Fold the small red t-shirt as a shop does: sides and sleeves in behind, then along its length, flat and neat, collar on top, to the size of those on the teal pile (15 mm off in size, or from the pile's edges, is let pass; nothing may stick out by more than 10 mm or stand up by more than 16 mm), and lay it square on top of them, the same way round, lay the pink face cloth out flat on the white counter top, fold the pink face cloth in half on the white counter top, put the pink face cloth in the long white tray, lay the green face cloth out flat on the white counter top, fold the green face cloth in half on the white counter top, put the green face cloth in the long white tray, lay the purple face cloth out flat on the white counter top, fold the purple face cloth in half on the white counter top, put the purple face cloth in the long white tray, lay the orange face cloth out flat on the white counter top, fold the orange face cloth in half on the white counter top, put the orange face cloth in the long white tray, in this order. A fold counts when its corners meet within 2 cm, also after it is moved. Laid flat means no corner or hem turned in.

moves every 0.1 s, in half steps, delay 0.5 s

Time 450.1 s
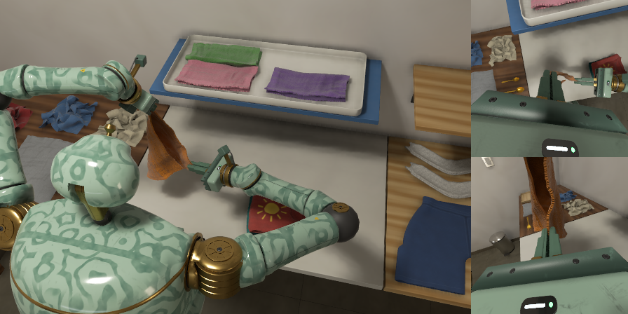C548 R456749465416527548548493588003e553711391 L433701479522584550577517438002e348658448

R523472501495502474500e465394500 L486510504504524499500e469538512
R520474504495502474500e459398498 L486512506504524499500
R520474504495502474500 L488512505504524501500
R518474503495502474500 L488512505504524501500
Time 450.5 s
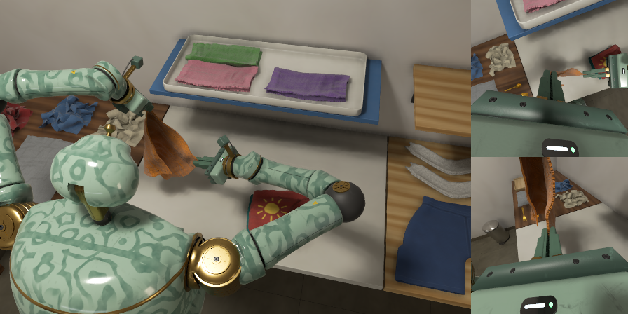C548 R461744466422542547547488588003e551690392 L431703480530583548566519427002e342663449

R518472503495502474500e452426494 L488514505504524501500
R515474505495502474500e459442492 L488516505504524501500
R515474507495502474500e462454493 L488516505504524499500
R515476507495502474500e462456495 L488518505504524499500
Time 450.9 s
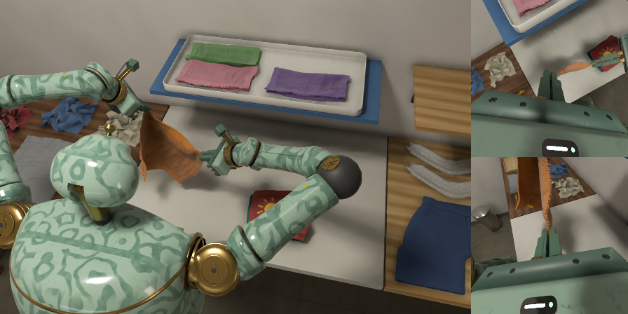C548 R466739466432557547546483587003e543670392 L428705482538582544552520417002e335671451

R513474506497502474500e459458496 L488518505502524501500
R509476505497502476500e459462498 L488518505502522501500
R507478506497502476500e460468501 L488518505502522501500
R506478508496500478500e464472502 L490518505504522501500
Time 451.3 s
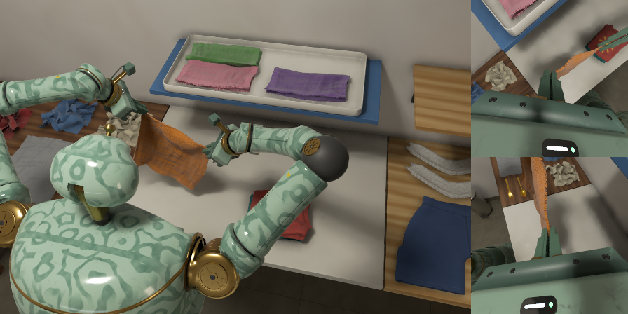C548 R470734467445570545543478587003e534657390 L426708483545581539537523410002e330678452

R505480506496500478500e468478503 L491518503504520499500
R505480506496500478500e470482503 L491520503504518499500
R502482507497502480500e469484505 L491518503502518501500
R500482506497502482500e469484505 L491516503502518501500
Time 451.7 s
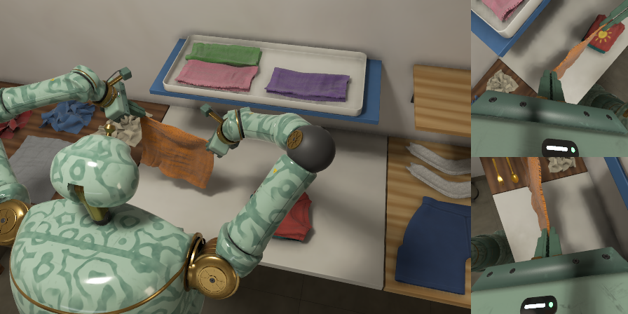C548 R472728469459580544540473588003e526649389 L424712484551580532522525406002e326684452

R500482506499502483500e471486506 L493516502502516501500
R499484504498500485500e475490507 L493516502502514501500
R499486504498500487500e477492506 L493514502502512501500
R499492504498500491500e486496506 L496510501502508501500
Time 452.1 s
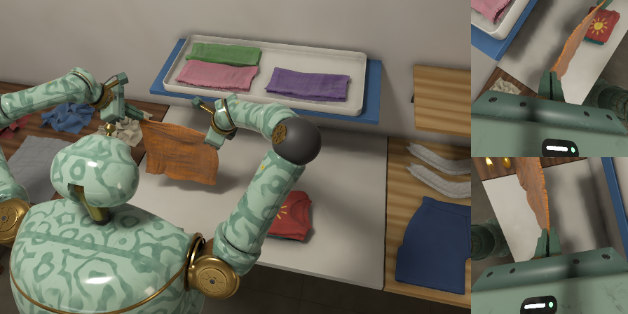C548 R473724470472587541535470588003e520645390 L422716485555579527508527404002e323689451

hold
R501500498
L501498498
hold
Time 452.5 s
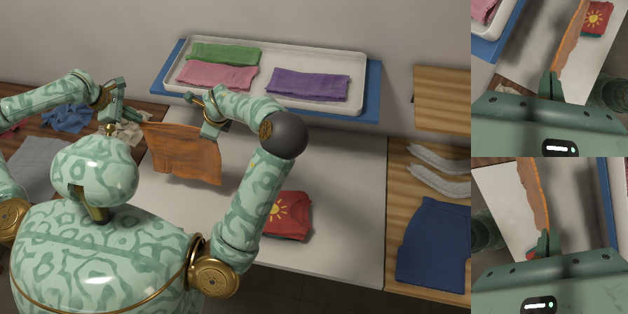C548 R473721472482590540533467589003e515643391 L420720486558579521497528404002e321693451

hold
hold
hold
hold
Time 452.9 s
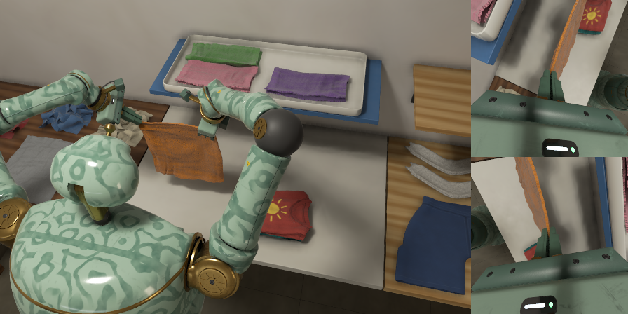C548 R473721472485591539532467589003e514643392 L420721486558579520495529404002e321693451

hold
hold
hold
hold
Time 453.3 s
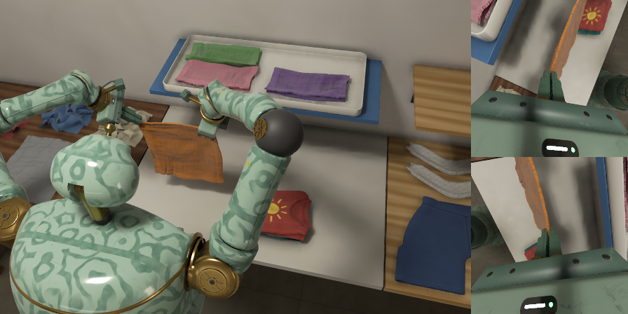C548 R473721472485591539532467589003e514643392 L420721486558579520495529404002e321693451

hold
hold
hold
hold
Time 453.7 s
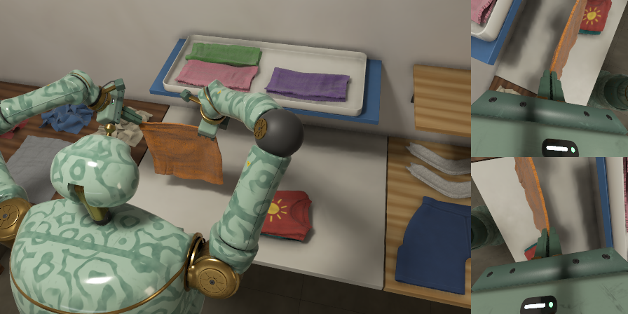C548 R473721472485591539532467589003e514643392 L420721486558579520495529404002e321693451

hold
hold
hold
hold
